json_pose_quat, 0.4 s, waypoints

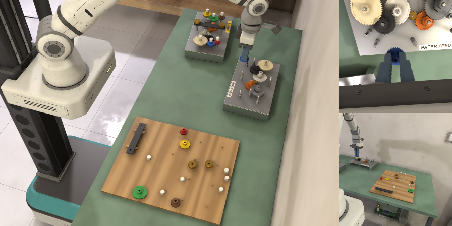R 648 268 976, 0 0 -100, -1 -100 0, 12. Base. Camera 714 -822 1893, -20 62 -76, 95 31 0
{"arm": {"position": [0.648, 0.268, 0.976], "rotation": [0.000, -1.000, 0.007, 0.001], "gripper": 0.012}, "base": [0.000, 0.000, 0.000]}

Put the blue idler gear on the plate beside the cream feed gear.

{"arm": {"position": [0.684, 0.323, 0.967], "rotation": [0.002, -1.000, 0.007, -0.001], "gripper": 0.000}}
